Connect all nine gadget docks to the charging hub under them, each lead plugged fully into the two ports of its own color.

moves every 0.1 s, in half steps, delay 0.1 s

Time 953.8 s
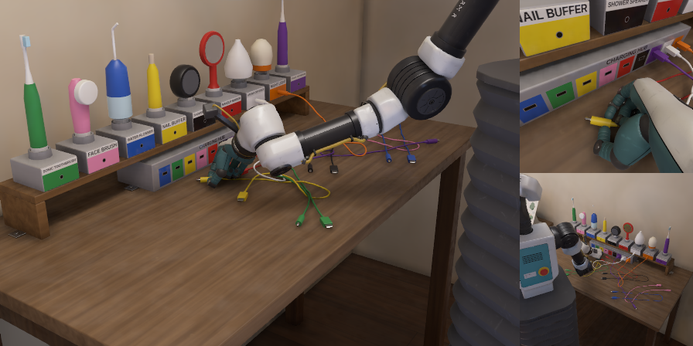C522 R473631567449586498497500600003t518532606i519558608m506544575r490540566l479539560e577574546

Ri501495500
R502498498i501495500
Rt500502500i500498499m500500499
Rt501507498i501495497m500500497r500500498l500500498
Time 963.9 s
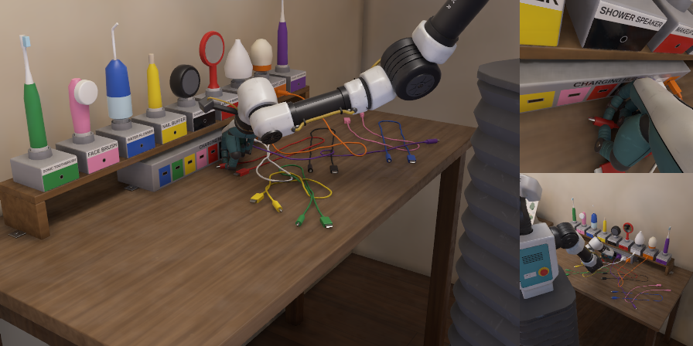C522 R482631588483598496478500598000t518534606i520555608m507544565r490541558l478541553e576568561

R495480495500496500500m500501498r500501499l500501498
R491464483500490500500
R478464455500478500500
R469480429500464498500t501509495r500501499
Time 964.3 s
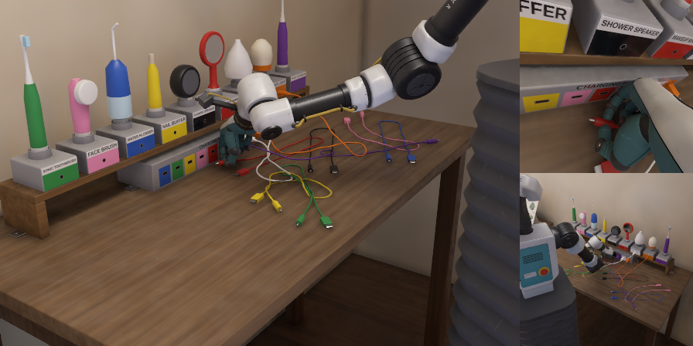C522 R480627584483598495472500596001t518534606i520555608m507545563r490542556l478542551e577568562

R465496419500460498500
R473508432500468500500t501506497i500494497
R484518458500482500500t500504498i499497498
R497524482500492500500t500503498i500497498
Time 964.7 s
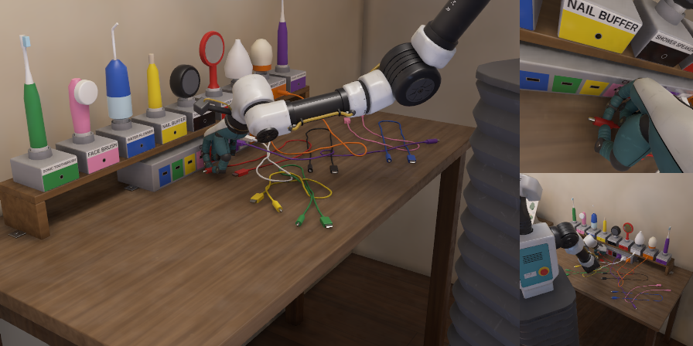C522 R474628571485599491452500588001t518534606i519555608m507545563r490543556l478542551e575570555

R502514498t500501499i500499499
Rt500499500i501500500
R502492500t500496501i501502500
R502486500t500494501i501504500
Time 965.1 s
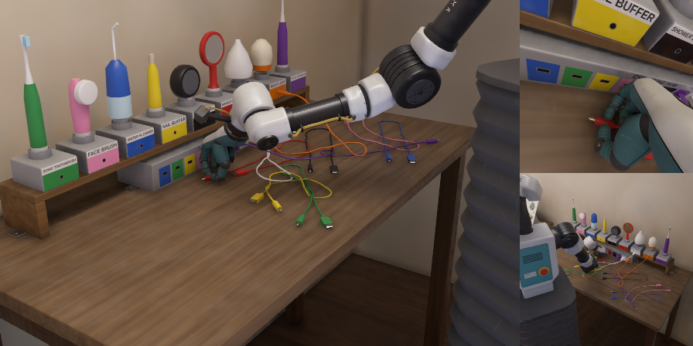C522 R474631571485599491451500587002t518534606i520557608m507545563r490543556l478542551e575570554

R504470501t499490501i499511499m500499505r500498504l500499504
R509454502t499495500i498509500m500499506r500499504l500499503
R518450507t499499499m500500506r500498507l501498506
R522460510i498501500m499500506l500499502
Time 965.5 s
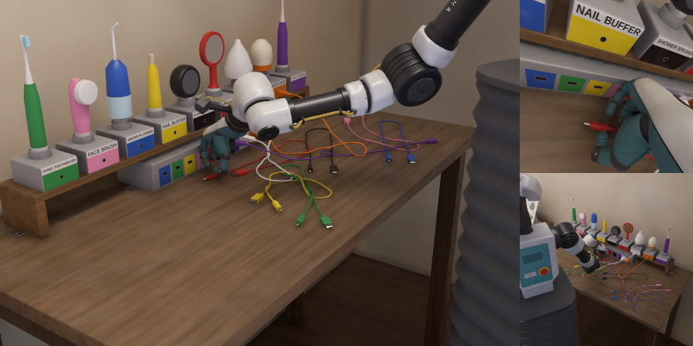C522 R476623571485598491451500587015t517525607i519567608m507544568r490541560l478540554e577570558

R518476507m499500505r500500504l501498503
Rm500499504r500500502l501499503
Rr500500502l501500504
Rm500500501r500500502l500500502
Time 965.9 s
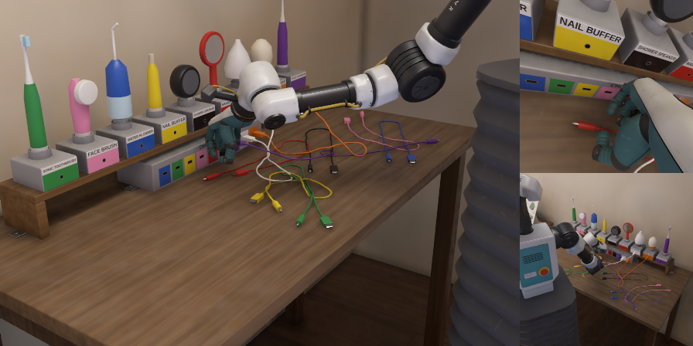C522 R478621573485598491451500587013t517527606i517567608m506543573r490541564l479539558e579569561

Rm500500501r500500502l500500501
R509496492498494502500t500498500i500502500
R521492482497482505500
R537490471495468507500
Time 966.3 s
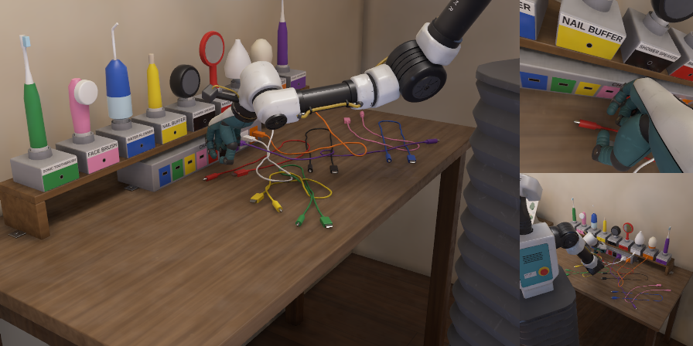C522 R478621571485598490448500586014t517526606i517568608m506543574r490541566l479539559e580570562

R552486460494458509500
R558486453492450510500
R562486448490446510500
R560486448487446508500
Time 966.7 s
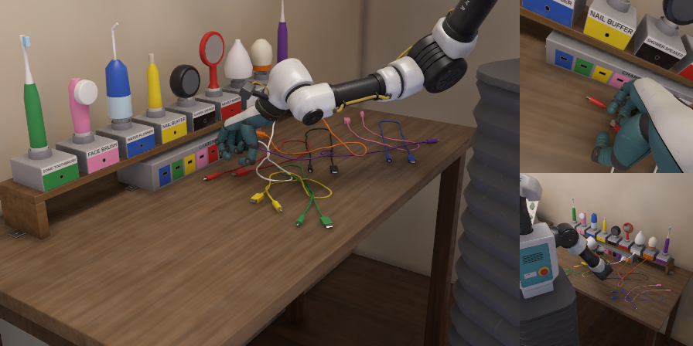C522 R490618562483596479422500563016t517525606i517569608m506543574r490541566l479539559e596566578

R559486446485446509500
R559486446485444507500
R559488446485444505500
R556488449484446503500
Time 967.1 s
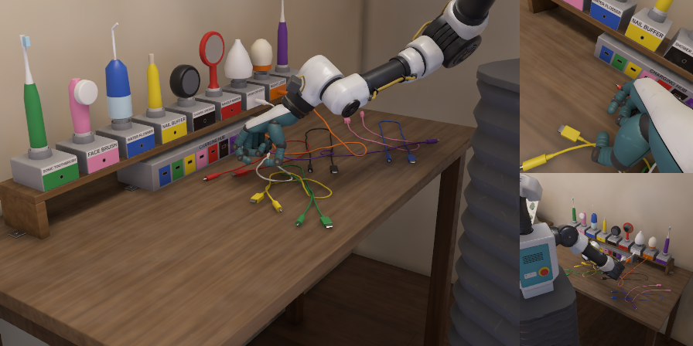C522 R501616552488594467406500533016t517525606i517569608m506543574r490541566l479539559e603558589

R552488450486450503500
R543488458488458502500
R533490468490468500500
R520492478494478499500
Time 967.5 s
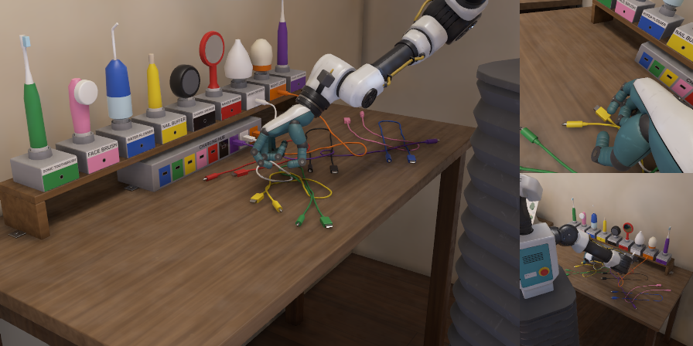C522 R512614542500590456400500499016t517525606i517569608m506543574r490541566l479539559e604546599

hold
hold
hold
B499499496
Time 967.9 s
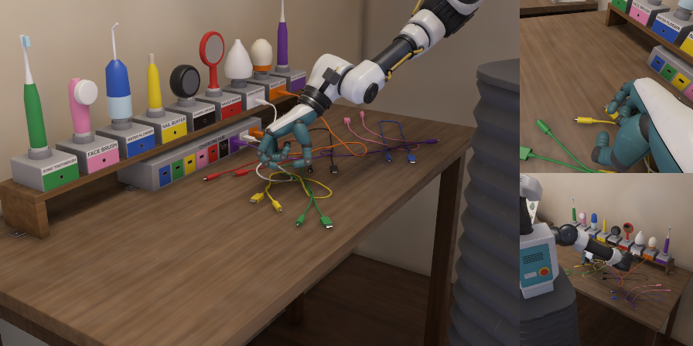C522 R513614541502589455400500495016t517525606i517569608m506543574r490541566l479539559e604544600

B497498483
B494496466
B490493451
B488492441
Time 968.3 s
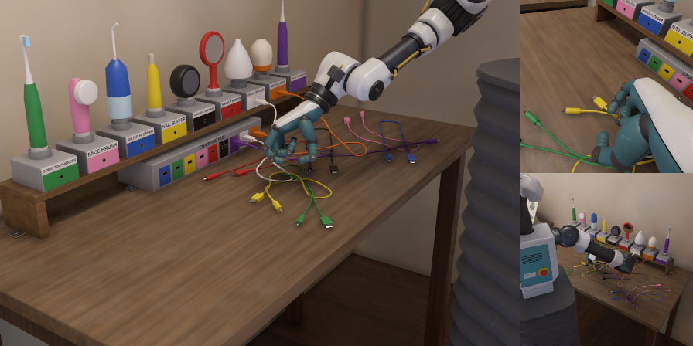C522 R518614550499589455400500502016t517525606i517569608m506543574r490541566l479539559e610544603

B487491435
B488492435
B489492442
B491494455
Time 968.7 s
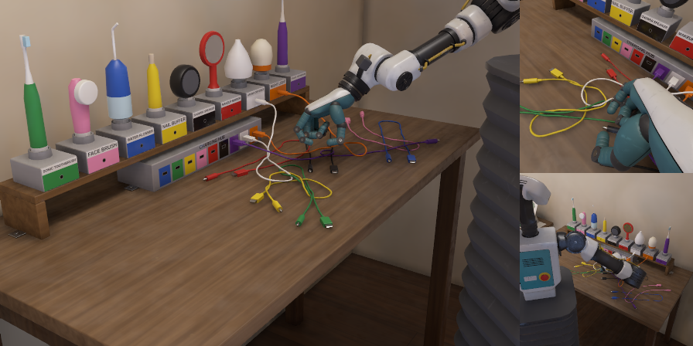C522 R535614577491589455402500520016t517525606i517569608m506543574r490541566l479539559e635544611

R497498495 B494496471
hold
hold
R496500497500498500500 B500500500
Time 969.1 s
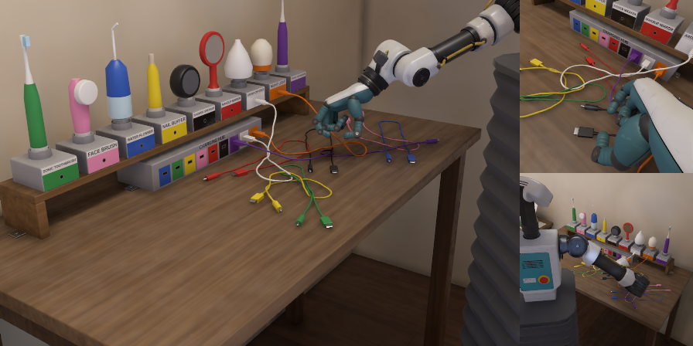C522 R543614586487589456404500527016t517525606i517569608m506543574r490541566l479539559e648545612

R496500500500488500500
R496502505502478499500
R491510508502470499500
R488520507502466499500
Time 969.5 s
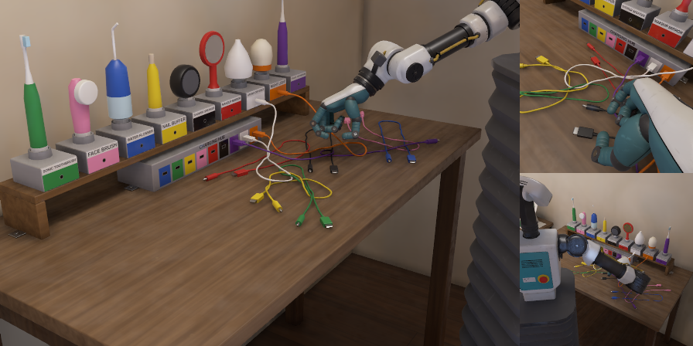C522 R543615587492589456402500518016t517525606i517569608m506543574r490541566l479539559e646543614

R489528501500474500500
R496532497
R502524495
hold
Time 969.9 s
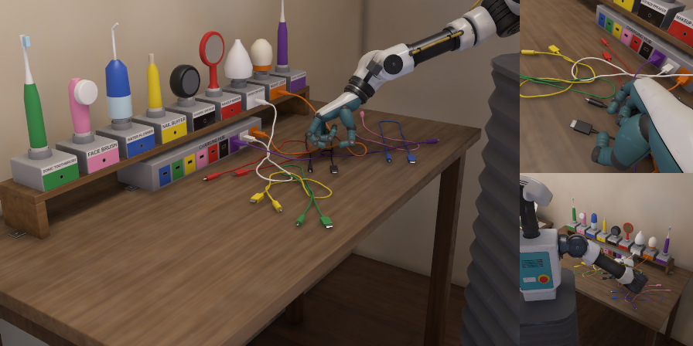C522 R541621587499589455400500503016t517525606i517569608m506543574r490541566l479539559e641547612

R501500497
hold
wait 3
R498496497
hold
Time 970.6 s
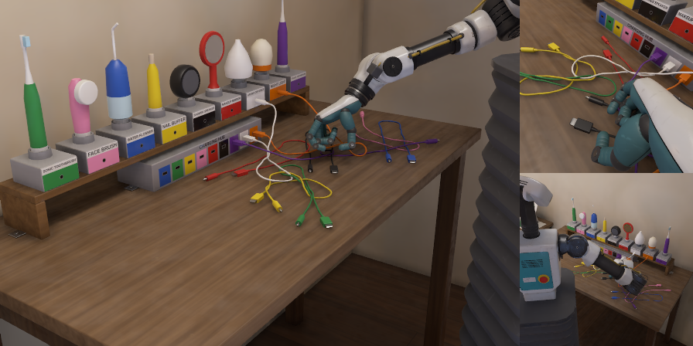C522 R541622587499589455400500504016t517525606i517569608m506543574r490541566l479539559e641549611

hold
hold
R500508479500498500500
R501522465500496500500
R502530462500496500500
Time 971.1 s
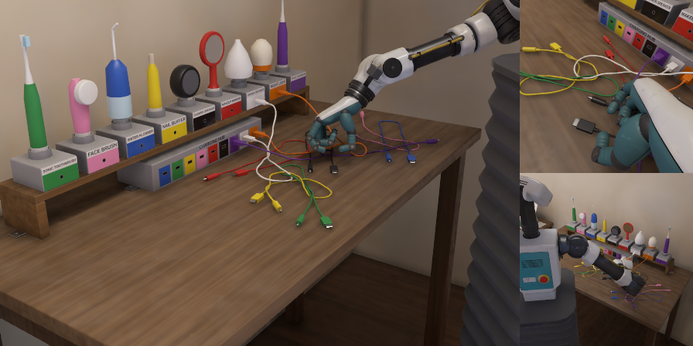C522 R541623585499589455400500503016t517525606i517569608m506543574r490541566l479539559e641550610

R501530474
R499528487500498500500
R499522494
R499512498
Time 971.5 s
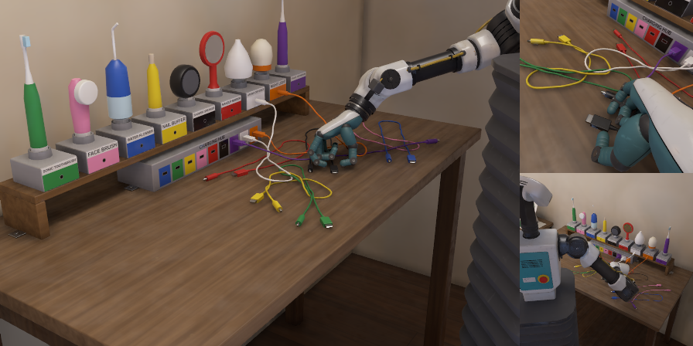C522 R542630581500589455400500501016t517525606i517569608m506543574r490541566l479539559e642559602

hold
hold
Rt500505500i500495500
hold
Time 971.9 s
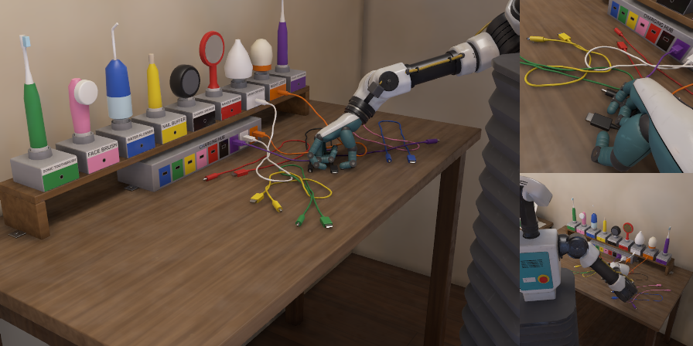C522 R541631581500589455400500501016t517525606i517568608m506543574r490541566l479539559e641560601

R501500497
Ri501495500
Ri501495500
Rt500502500
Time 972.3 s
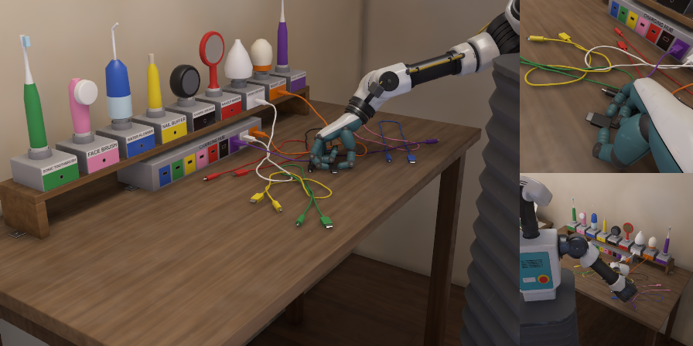C522 R542631581500589455400500501008t518530606i518562608m506543574r490541566l479539559e641560601

Rt500503500i500495500
Rt500501500i500498499
Rt500506498i501493497m500500498r500500498l500501498
Rt501511495i502489494m500500497r500500497l501500497
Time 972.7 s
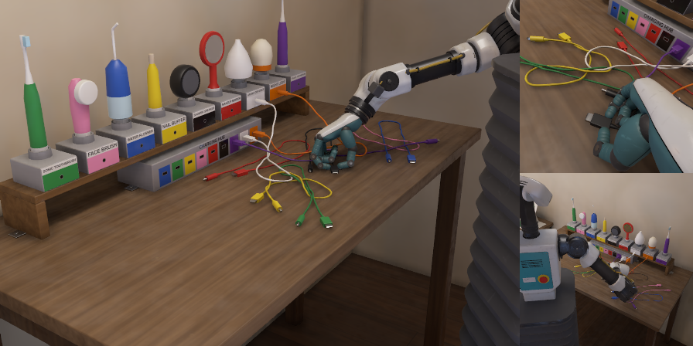C522 R542631581500589455400500501005t518531606i518559608m506543574r490541566l479539559e641560601

Rt501513494i502488493m500500497
Rm500500497r500500497l501500497
Ri503487493m500500497r500500497
Rm500500497l500500498
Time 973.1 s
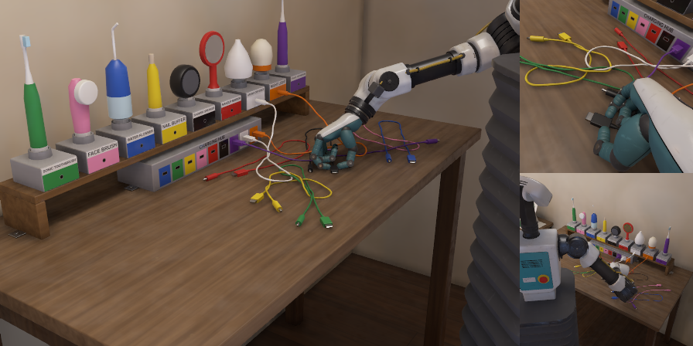C522 R542631581500589455400500501004t518532606i518560608m507543570r491540562l479539555e641560601

Rm500500497r499500497l500500498
hold
Rt501512494m500500497r500500497l500501498
hold
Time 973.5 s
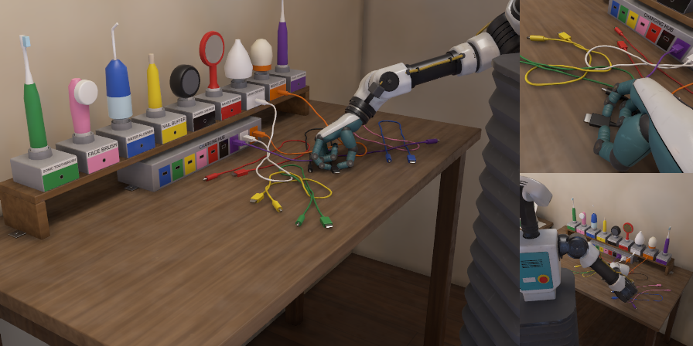C522 R542631581500589455400500501004t518533606i523560608m507543567r490540559l479539554e641560601

Rm500500497r500501498l500501498
Rt501513494i498485492m500501498l500501499
R499484498t502520489i500480487
R499468498t502521488i500479486m500501499r500501499l500501499
R497446504500510500500t502518490i499481488m500501499
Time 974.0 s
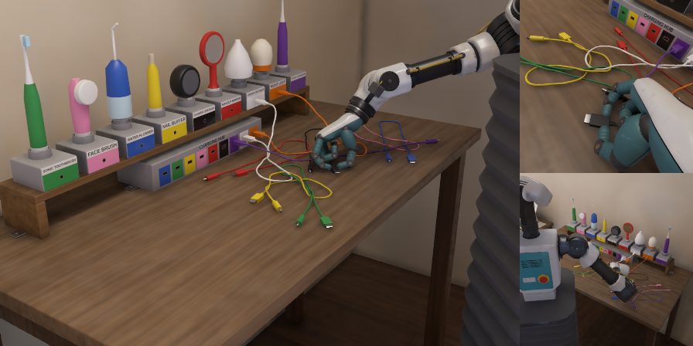C522 R542630581500589455400500501004t518533607i523559609m507544564r490541557l478541552e642560601

R497434511500520500500t502514493i502484491m500501498r500501498l500501499
R498444517500534500500t501511494i502487492
R498466522500544500500r499501499
R499484526498554501500t502514492i503485491
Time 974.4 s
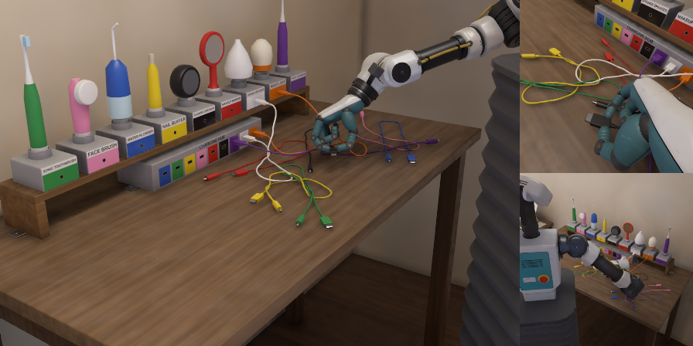C522 R541620583494589455401500513005t517532607i518560609m507545562r490542556l478542551e645551608

R497492527498556501500t502516491i504483489m500500501
R495494528500556500500t502518490i504481488r500501500
R495494528500554500500t503520488i503480486
R495494528500552500500t503522486i505478484
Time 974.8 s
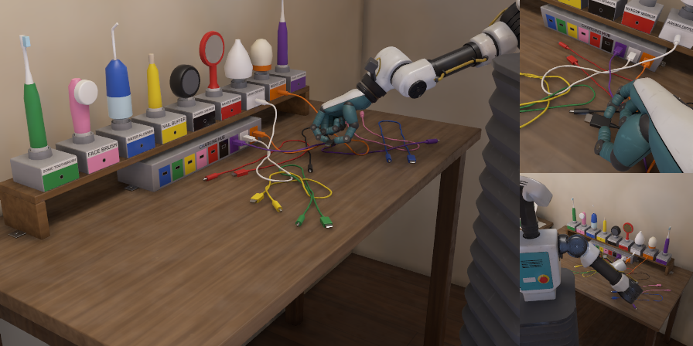C522 R540617589478589460413500549005t517532607i518560609m507545562r490543556l478542550e650554604

R496496525500548500500
R495496519500540500500t502519489i504481487
R496498514500530500500t501515492i503484490m500500499r500501499
R497496506500518500500t501511494i503488493
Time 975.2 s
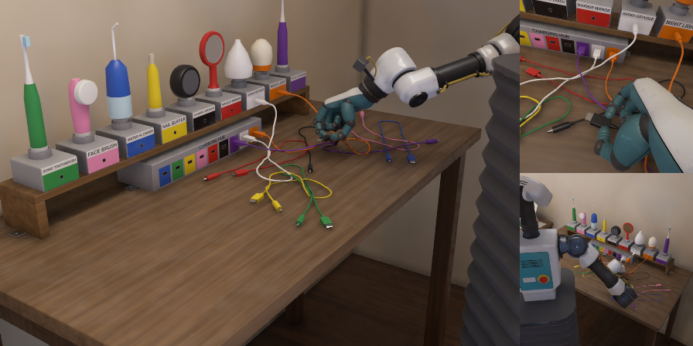C522 R539617595466589469433501575005t518532607i518560609m507545563r490543556l478542550e652560598

Ri501488493
R499498498502502499500
hold
hold
